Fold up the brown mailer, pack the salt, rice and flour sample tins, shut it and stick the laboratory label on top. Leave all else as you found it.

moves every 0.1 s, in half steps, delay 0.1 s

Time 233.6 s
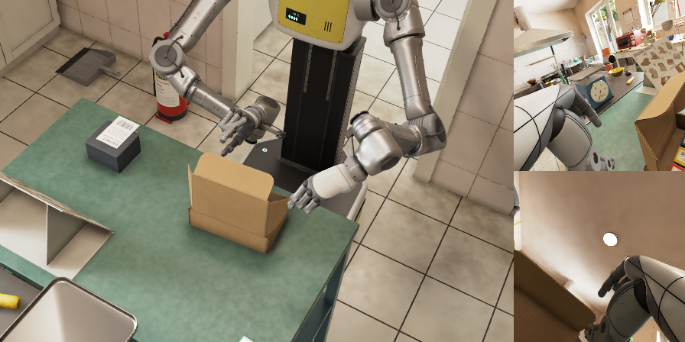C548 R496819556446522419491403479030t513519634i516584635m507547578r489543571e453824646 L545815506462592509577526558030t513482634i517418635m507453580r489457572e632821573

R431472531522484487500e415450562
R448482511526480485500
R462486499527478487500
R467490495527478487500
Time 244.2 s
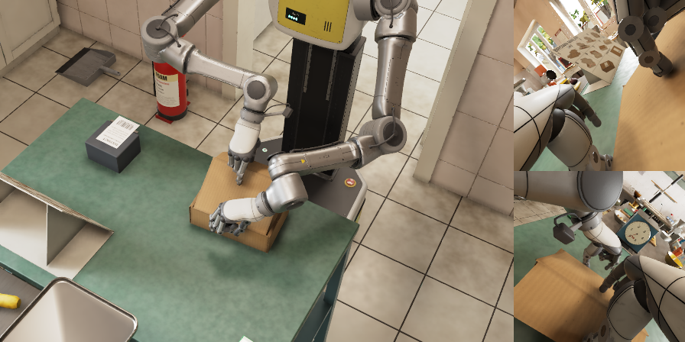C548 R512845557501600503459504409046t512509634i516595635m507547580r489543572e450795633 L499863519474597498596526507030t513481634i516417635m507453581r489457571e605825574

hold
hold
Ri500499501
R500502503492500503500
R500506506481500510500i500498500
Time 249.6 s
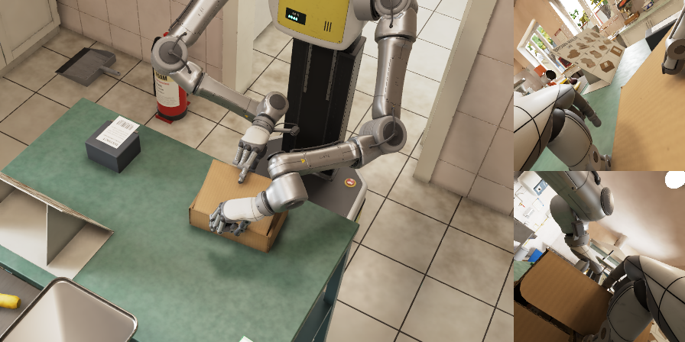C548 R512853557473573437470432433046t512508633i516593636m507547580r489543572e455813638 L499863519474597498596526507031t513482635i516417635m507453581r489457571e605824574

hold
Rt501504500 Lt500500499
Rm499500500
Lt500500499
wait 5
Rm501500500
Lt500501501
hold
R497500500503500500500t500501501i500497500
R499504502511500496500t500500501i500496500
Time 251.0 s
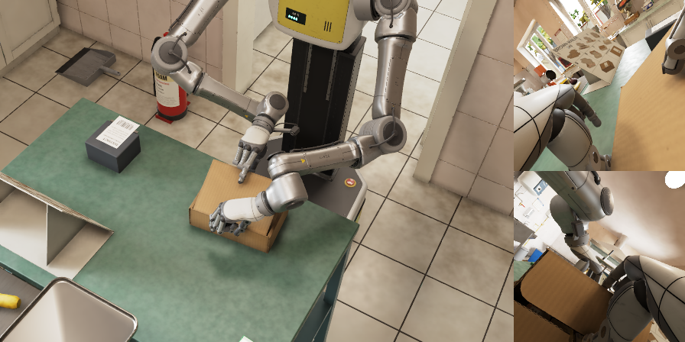C548 R512853557473573437470432433045t512509634i516593636m507547580r489543572e455814638 L499863519474597498596526507030t513482634i516417635m507453581r489457571e605824574

R500506503518500492500i500496500
R499508504521500491500t500502500i500497500e493488499
R499508504525500490500t500507500i500493500m500500499r500500498e491484498
R500508506529500488500t500508500m500500498r500500497e491484498
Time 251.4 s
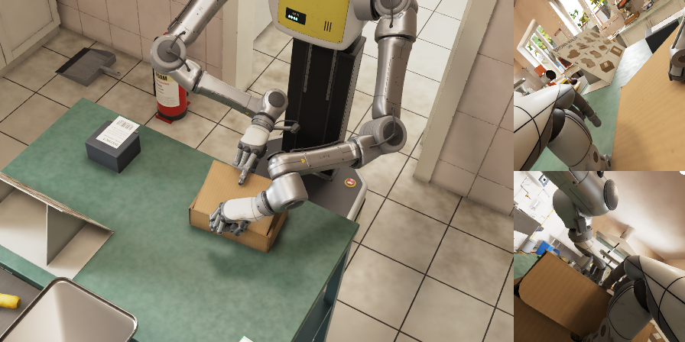C548 R513854557476580445468440427045t511508634i516591635m507547580r489543572e454812638 L499863519474597498596526507031t513482635i516417635m507453581r489457571e605824574

R502508507534500485500t500507500m500500497e493486499 Lt500500499
R500508506536500483500t500506499i501494499r500501498e491482498
R500508503536500483500t500505499i501493499e493480496
R500508503537500484500t499504499i501492499e495478493
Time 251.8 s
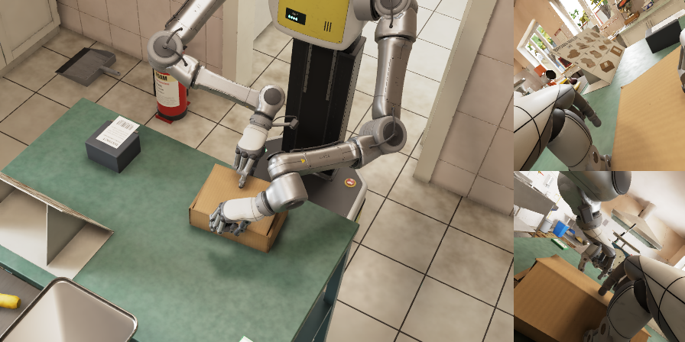C548 R513857559484592465463462416037t513514634i516587635m507547577r489544569e452809637 L499863519474597498596526507030t513481634i516417635m507453581r489457571e605824574

R502508501534500485500t500504500i500492500m500500499
R500508500530500486500t500505500i501491500r500500499
R498508499526500488500t500498501i500502501m499500504r500499503
R498510499521500491500i500504500
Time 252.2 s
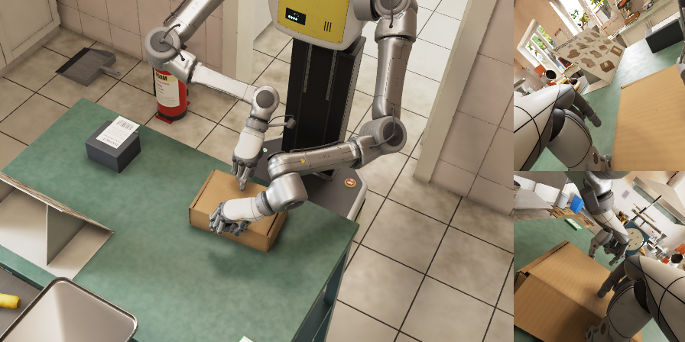C548 R513859559495599488460486409029t514520634i516582635m507547576r489544568e451805636 L499863519474597498596526507030t513481634i516417635m507453581r489457571e605825574

R500510500514500493500t499496500i499505500m500500503
R499512502508500497500 Lt500500501
Ri500504501
hold
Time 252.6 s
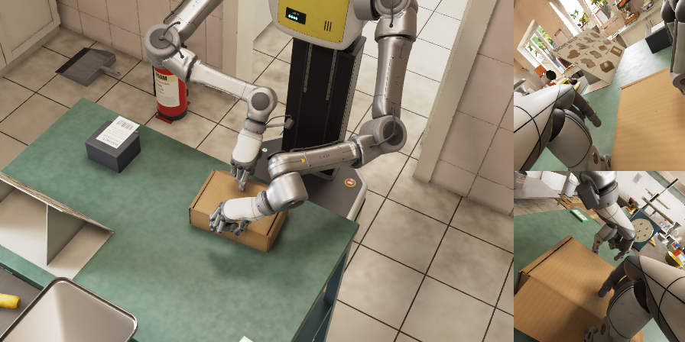C548 R514859559499600497459497409033t513516634i516584635m507547580r489543571e451804636 L499863519474597498596526507030t513481634i516417635m507453581r489457571e605824574

Ri501505501
R499504502503500500500t500497500i501508501
R497484503502500501500t499494500i501512501
R497454503497498503500t499492500i501516501e494474495
R500420506492498503500i500511500e488454492
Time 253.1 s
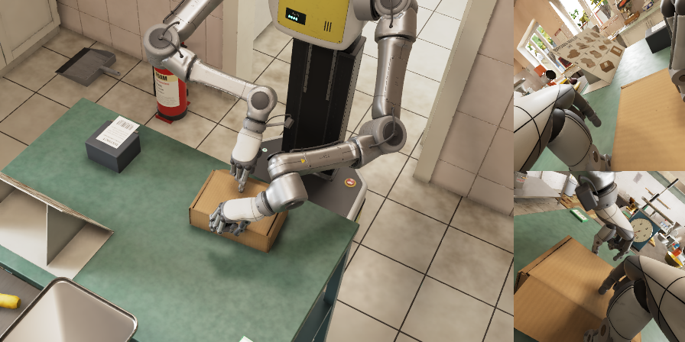C548 R513857560499600497460497409041t512512634i517593636m507547580r489543571e451803636 L499863519474597498596526507030t513481635i516417635m507453581r489457571e605824574

R502406513488498505500i500506499e487452494
R507412522479498509500i500497499e489464498 Lt500500499
R511432528473500513500i500494500
R512460532467500517500i499494500 Lt500501499
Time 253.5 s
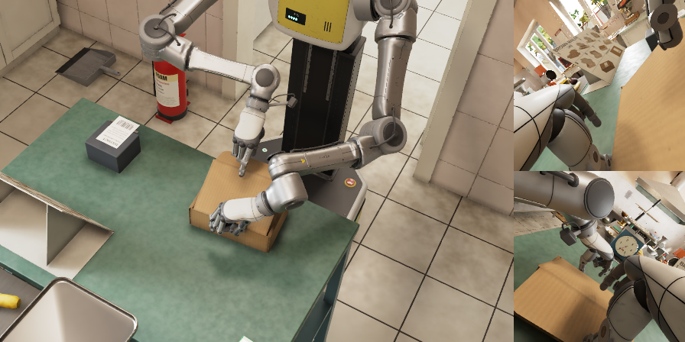C548 R514840562494599485462484409048t512508634i517598635m507547580r489543571e448795635 L499863519474597498596526507029t513481634i516417635m507453581r489457571e605825574

R514480533466500515500
R514490536464500514500
R514494536463500516500e513522498
R516498537464500517500e516520493
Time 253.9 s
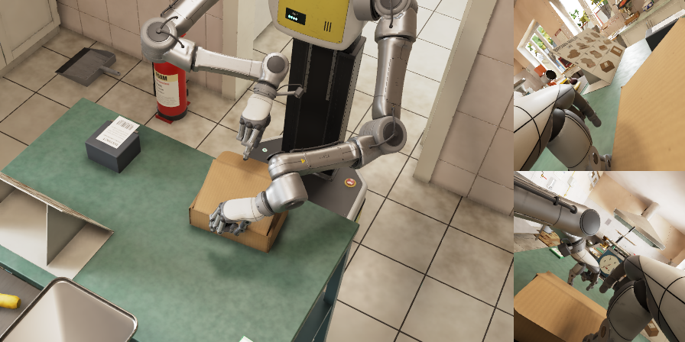C548 R516835567484591462464459416046t512508634i516594635m507547580r489543571e449797635 L499863519474597498596526507030t513481633i516417635m507453581r489457571e605824574

R515504534464500517500e519524493 Lt500501501
R517514533464500514500e524532494
R514524530464500514500e524544500
R512532532463500516500e526554504 Lt500501500
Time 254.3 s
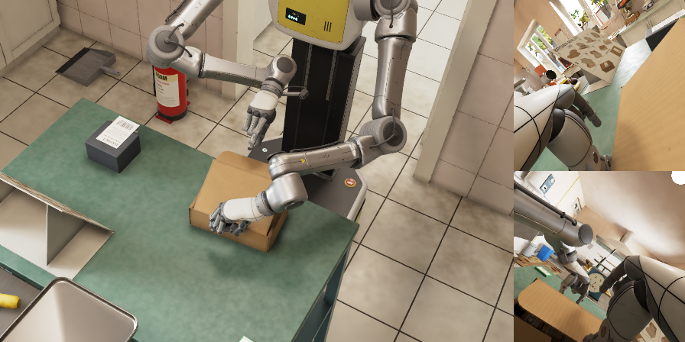C548 R519836573475576440470435430046t512508634i516594635m507547580r489543571e452802634 L499863519474597498596526507030t513482634i516417635m507453581r489457571e605824574

R511536530464500517500e528562511
R512536529466500515500e524572521
R510530525472500511500e519568527
R507518516484500507500e510542519
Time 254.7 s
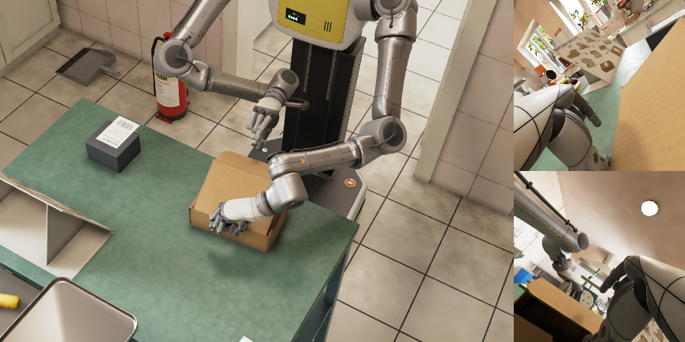C548 R521842578468557424478418448046t512508634i516594635m507547580r489543571e458814636 L499863519474597498596526507030t513482634i516417635m507453581r489457571e605824574

hold
hold
hold
hold
R495496490514500493500e488506514
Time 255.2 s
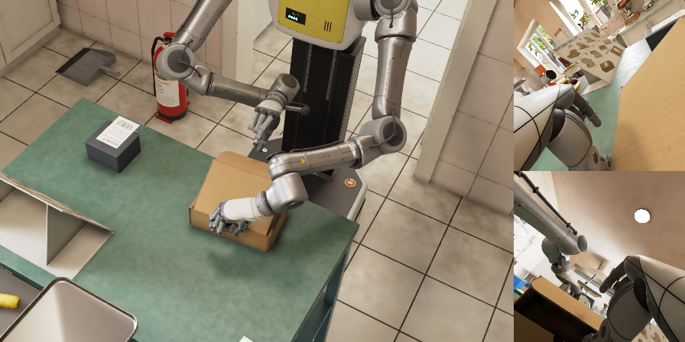C548 R521843579467553422480415451046t512508634i516594635m507547580r489543571e459819638 L499863519474597498596526507030t513482634i516417635m507453581r489457571e605824574

R491494479528500489500e478512526
R487494475534500485500e477516530
R488494477534500485500e481514526
R488494477534500485500e483502514 Lt500500501
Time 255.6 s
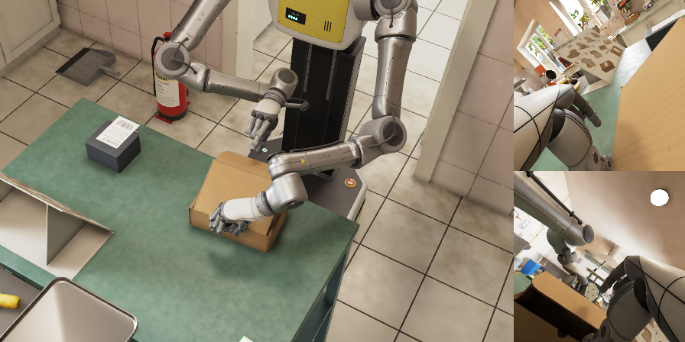C548 R519843575471569433473427437046t512508634i516594635m507547580r489543571e456821642 L499863519474597498596526507030t513482634i516417635m507453581r489457571e605824574

R490492475533498486500 Lt500500501
R490492475533498486500 Lt500499500
R490494475531500485500 Lt500499499
R488500474527500487500
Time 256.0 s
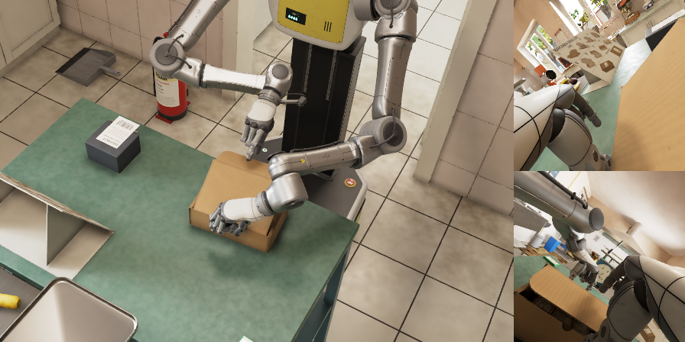C548 R517843570479585452467448421046t512508634i516594635m507547580r489543571e453820643 L499863519474597498596526507030t513481635i516417635m507453581r489457571e605824574

R486504470522500490500e492480493
R485506471512500495500
R488504474
R490506478493500502500 Lt500501500
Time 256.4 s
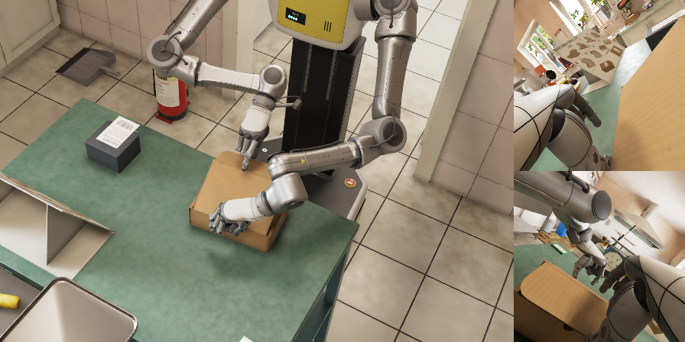C548 R515845564485592464464461415047t512508634i516594635m507547580r489543571e452817642 L499863519474597498596526507030t513481634i516417635m507453581r489457571e605824574

R491504479485500505500t500501500
R490506481479500509500
R491508479478500510500
R491510479477500509500t500503500e500504503
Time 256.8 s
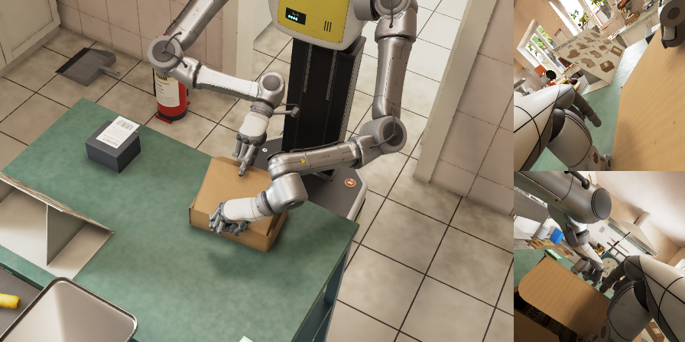C548 R513846559481587455466451420048t511506634i516594635m507547580r489543571e452818642 L499863519474597498596526507030t513481634i516417635m507453581r489457571e605824574

R490510478477500509500
R490510478477500509500t501504500
R490510481479500509500t501505500
R493508484484498507500
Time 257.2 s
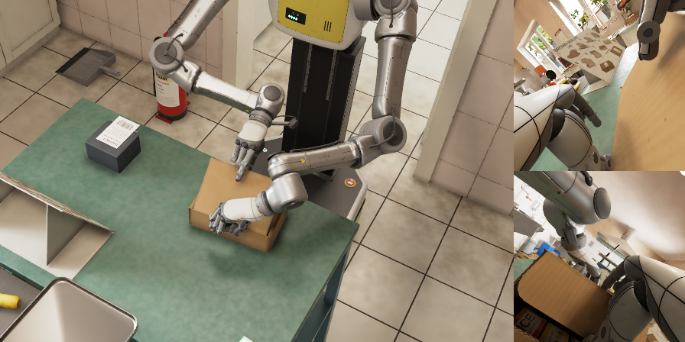C548 R511848554475578442469437428048t511506634i516594635m507547580r489543571e453819643 L499863519474597498596526507030t513481634i516417635m507453581r489457571e605824574

R493506486489498504500
Rt501505500
Rm499500502
R498506496500500500500t501506501 Lt500502500
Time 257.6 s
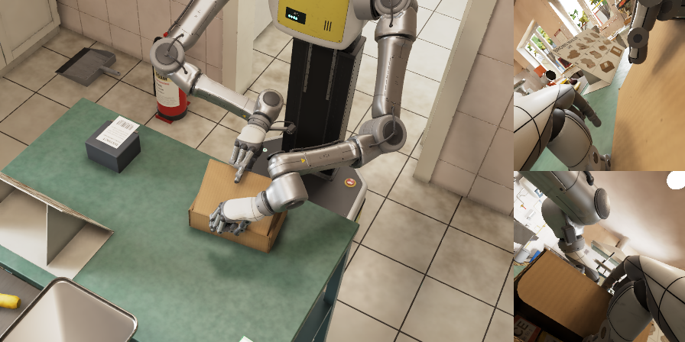C548 R510848552474573437472432433048t511506634i516594635m507547578r489543571e453820643 L499863519474597498596526507029t513481634i516417635m507453581r489457571e604824574

Rm499501503
Rt501506501 Lt499502501
Rt501506500m500501503
Rt500501500i500498500m500500502
R497506497501498498500t500498500i501494500
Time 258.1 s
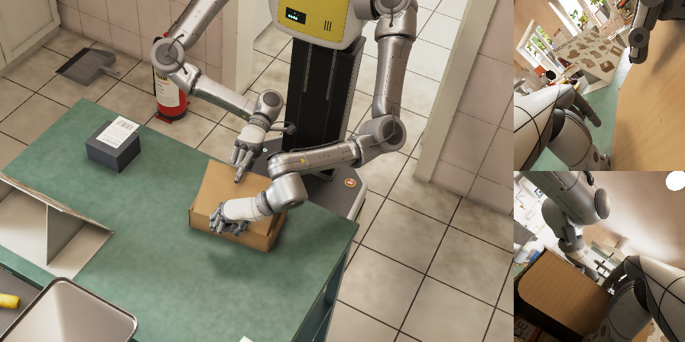C548 R510848552473573437472431433046t512508634i516594635m506547579r489543571e453821643 L499863519475597498596526507030t513481635i516417635m507453581r489457571e604824574

R497508500501494498500i501491500m500500501
Ri500490500 Lt500502500
R499508502t500499500i500489500
R499510502t500504500i500498500
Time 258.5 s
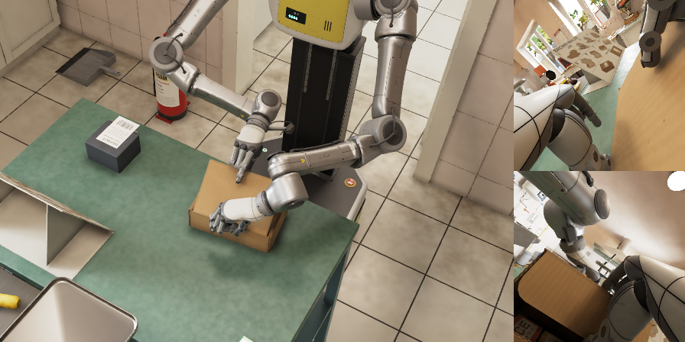C548 R510848552475573436473431432044t511505634i516584635m506547578r489543571e452820644 L499863519475597498596525507030t513481635i516417635m507453581r489457571e604824574

R499510502t500508500i500498500m501500500r500500499 Lt500502499
R499510502t501510500i501496499m500500499r500501498
R499510502t501509500i501494499r500501497
R499508502t500508500m500500499 Lt499503500
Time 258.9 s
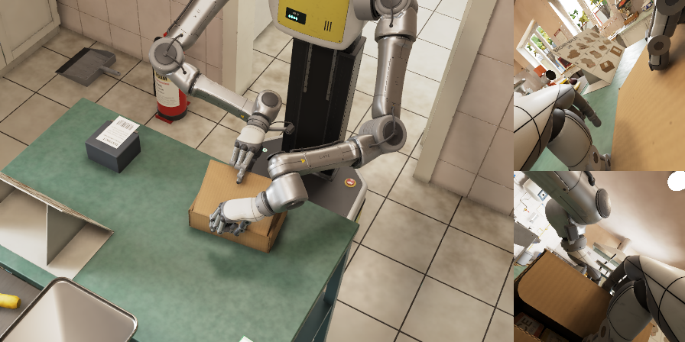C548 R510850553475573436473431432040t512508634i517582635m507546577r489544570e452821645 L499863519475597498596526507029t514480634i516417635m507453581r489457571e604824574

R500508503t500507500i500494500
R500510503t500506500 Lt499503500
R500510506t500506500i500494500
R500510506503500500500t500507499i501494499e500498497
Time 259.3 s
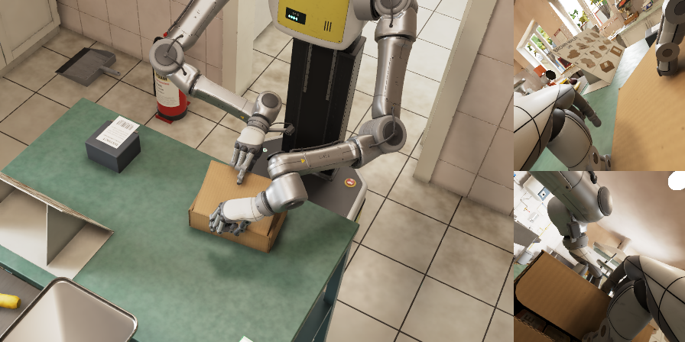C548 R510851553475573436473431432036t512510634i516579635m507547576r489544568e453822645 L499863519475597498596526507030t513481634i516417635m507453581r489457571e604824574

R500510503506500500500t500508499
R499510502511500496500t500508499i501494499
R500510500516500493500t499508500 Lt499503501
R498508499518500492500t499507500i500495500
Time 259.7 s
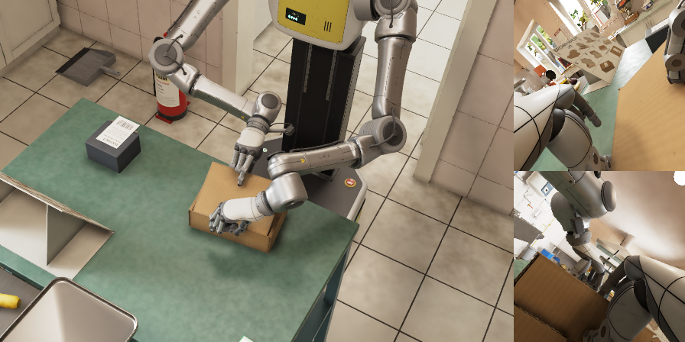C548 R510853554477576440472436429031t513514633i517575634m507547576r489544568e452822645 L499863519475597498596526507031t513482634i516417635m507453581r489457571e604824574

R500506500516500493500t499507500i500495500
R500504500511500496500t499507500 Lt500501500
Rt499507499
Rt499507499
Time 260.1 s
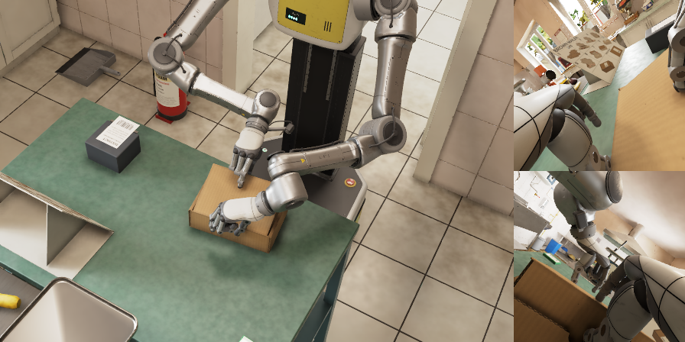C548 R510855554479583447470444423029t513515634i517573635m507547576r489544568e452821645 L499863519475597498596526507031t513482634i516417635m507453581r489457571e605824574

Rt499507499
R500500503503500500500t499505500i500497500 Lt500501500
R504502511512500495500t500502500i500499500e497490497
R506506518522500493500t500499500i500500499e494488498
R504508517530500489500i500500499e494486495
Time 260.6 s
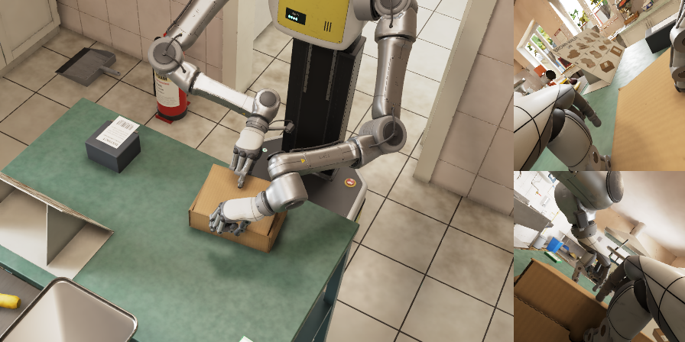C548 R511855555481585450469447421029t513515634i517574635m507547576r489544568e452820644 L499863519475597498596526507031t513482634i516417635m507453581r489457571e605824574

R504508511536500486500t499497500e495484490
R502508507537500484500i500499500e496480489 Lt500500499
R502510504536500486500t499496500i500501500e500480487 Lt500499500
R500510503534500487500i501502500e502480486
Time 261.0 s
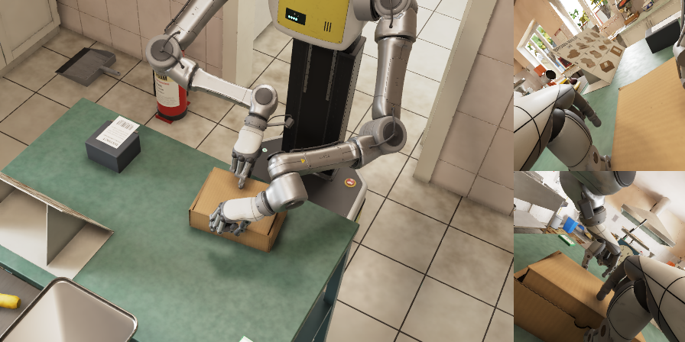C548 R512858558489595471466469411032t513514634i516577635m507547576r489544568e451817643 L499863519475597498596526507031t513482634i516417635m507453581r489457571e605824574

R500510500532500488500t500498500e503480484
R500510497528500489500t500501500
R500508497521500491500t500502500
R500504500512500495500t500503500i500499500
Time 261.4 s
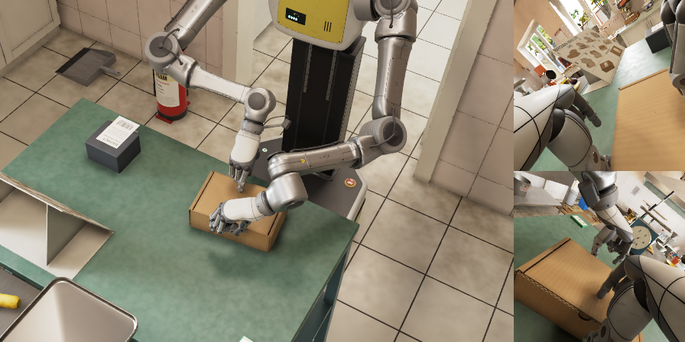C548 R512860558497600493464492407036t512511634i517580635m507547576r489544568e451813640 L499863519474597498596526507030t513482634i516417635m507453581r489457571e605825574

Ri500499501
Ri500498501
hold
R500500503 L502496501
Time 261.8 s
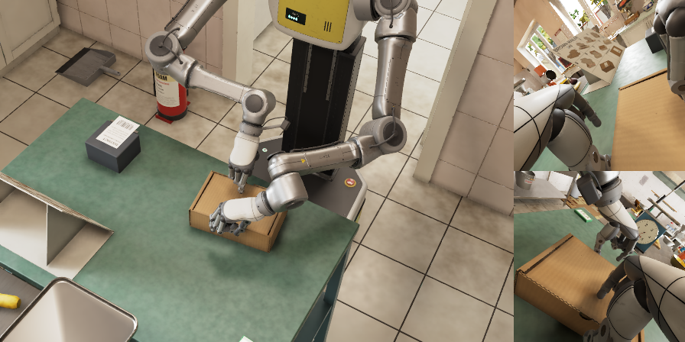C548 R512860558499600498464498407033t513514634i517580636m507547576r489544568e452812639 L499863519474597498596526507030t513481634i516417635m507453581r489457571e605825574

R500482503i501497500 L500482494500496500500
R496458505i501497499 L503464487500494500500
R477442520495500503500t500501500i500502499m500500501r500500501 L517446483500492500500
R456446539486502507500i499507500m500500503r500499502 L533438483499494502500
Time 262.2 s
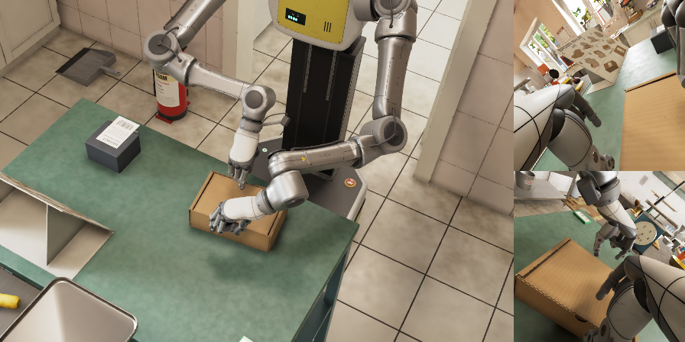C548 R511855559499600498464498407032t513514634i517577635m507547576r489544568e451811639 L500859517475597498596526510030t513481634i516417635m507453581r489457571e605823573

R433466556481502510500t500502500i499507500r500499503e436492559 L540440487499496502500
R420486566477504512500i499505500m500500503e431500578 L545448491
R412498572474504512500e431506593 L541458493
R412500572474504512500e435508600 L534466495
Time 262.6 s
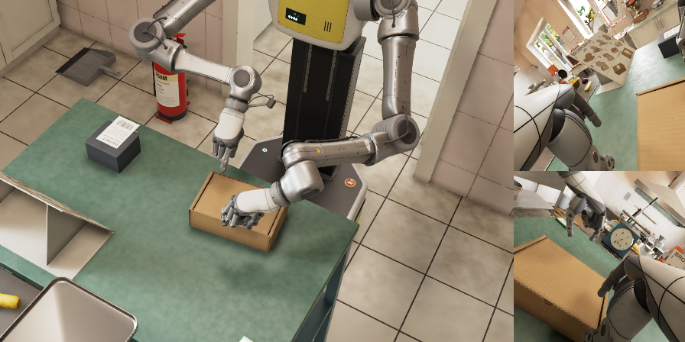C548 R497849569492598484463482409034t513516634i516585635m507547580r489543571e439809650 L508848514474596496596526512030t513481634i516417635m507453581r489457571e612820571

R412500572477504512500e439504605 L520480498
R413500571477504512500e446502609 L509492502
R413500571475504513500e452500614
R412502572474504512500e460494618
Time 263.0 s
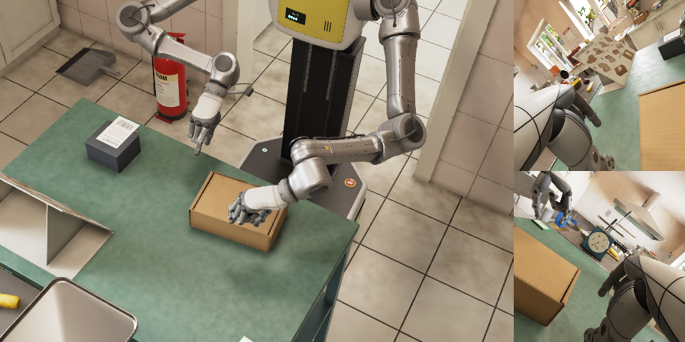C548 R479849583484593467463464415034t513516634i516585635m507547580r489543571e427810671 L511845513474597496596526512030t513481634i516417635m507453581r489457571e616818570

R412502572474506512500e463486621
R414502573474504512500e471480620
R415502572475504513500e476474617
R413502571475504513500e483468612 L502498501
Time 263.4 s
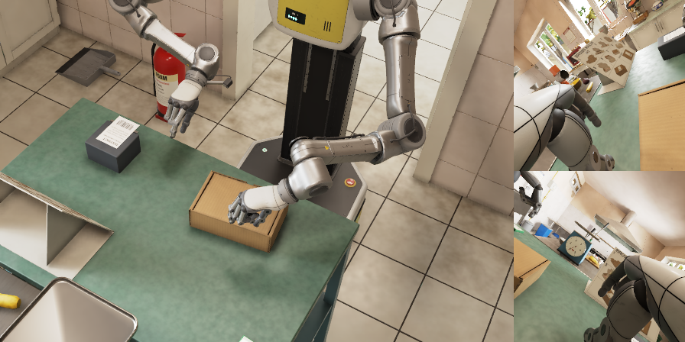C548 R461848596475584452464446424034t513516634i516585635m507547580r489543571e419807696 L511845513474597497596526512030t513481634i516417635m507453581r489457571e616818570

R413502571473504513500e490462604
R416502570474504512500
R419502567474504512500
R423502563477504512500
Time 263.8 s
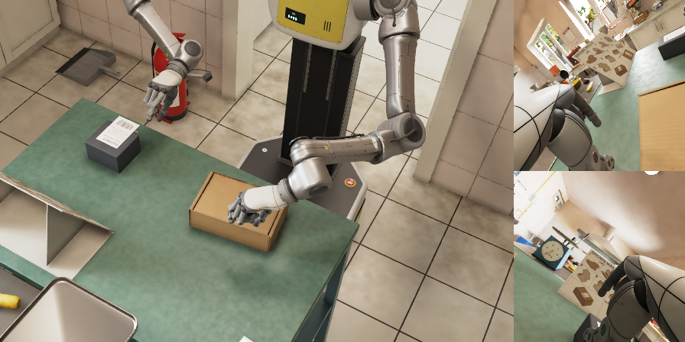C548 R443848610467572439467431436034t513516634i516585635m507547580r489543571e416799718 L511844513474597497596526512030t513481634i516417635m507453581r489457571e616818570

R432502555481502510500e502466549
R443500546482502508500e501470533
R455500538486502507500
R467500530489502507500
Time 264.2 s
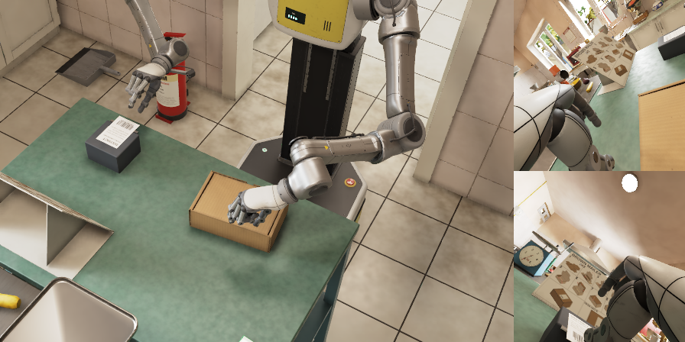C548 R429848620462561430471420447034t513516634i516585635m507547580r489543571e417792730 L511844513474597497596526512030t513481634i516417635m507453581r489457571e616818570

R483498517
R495498506
hold
hold
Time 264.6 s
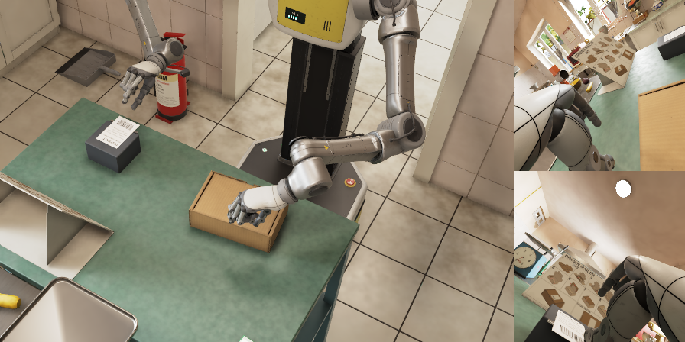C548 R425848623460557429472418450034t513516634i516585635m507547580r489543571e417790732 L511845513474597497596526512030t513481634i516417635m507453581r489457571e616818570

hold
hold
hold
R503498500 L504498501
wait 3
R501516498t500503500i500497500
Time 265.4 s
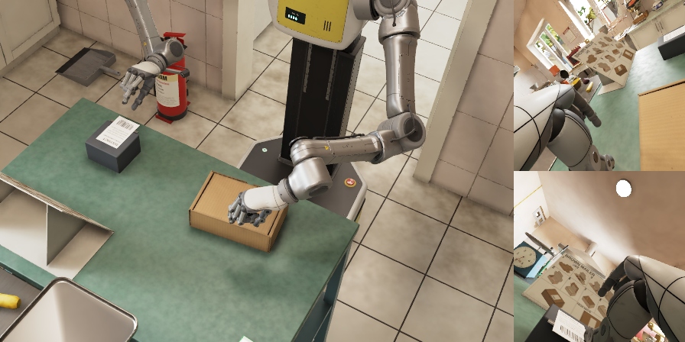C548 R425848622460557429472418450034t513516634i516585635m507547580r489543571e417790732 L511845513474597497596526512030t513481634i516417635m507453581r489457571e616818570

R501536496500502500500t501505500i500495500
R501546493
R498544493t500503500i500496500 L503498500
R495538490t500503500i500496500
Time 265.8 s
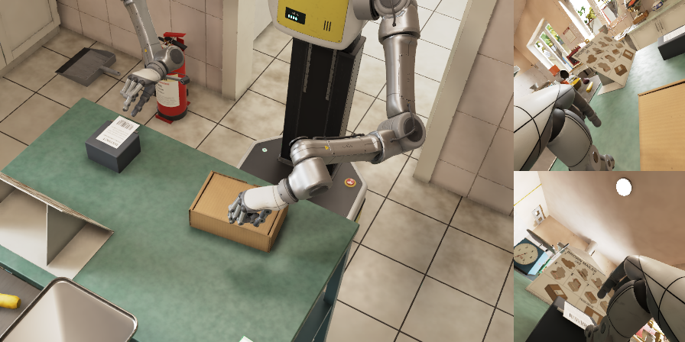C548 R425855621459557429472418450027t514520634i516581635m507547580r489543571e418796731 L511845513474597497596526512030t513481634i516417635m507453581r489457571e616818570

R495528488
R495516485t500499500i500500501
R496508486t500506499i501494499m500500499r500500499e498510480
R497502492t500501500i500499500m500501500r500500501
